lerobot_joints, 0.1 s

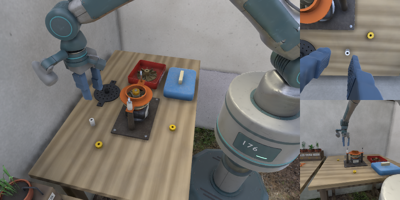R joints 56 44 71 0 65 31, 404 -554 176, -1 1 -100, 100 4 0, 37. Torso joints 163. Base. Camera 711 -124 620, -61 -38 -69, -52 85 0
{"j1.pos": 56.1, "j2.pos": 44.4, "j3.pos": 71.0, "j4.pos": 0.2, "j5.pos": 65.2, "j6.pos": 31.4, "grip.pos": 42, "t1.pos": 162.9, "forward.pos": 0.0, "left.pos": 0.0, "turn_left.pos": 0.0}

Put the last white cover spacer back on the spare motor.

{"j1.pos": 56.3, "j2.pos": 50.6, "j3.pos": 67.9, "j4.pos": 0.2, "j5.pos": 61.8, "j6.pos": 23.5, "grip.pos": 42, "t1.pos": 162.8, "forward.pos": -0.1, "left.pos": -0.1, "turn_left.pos": 0.0}
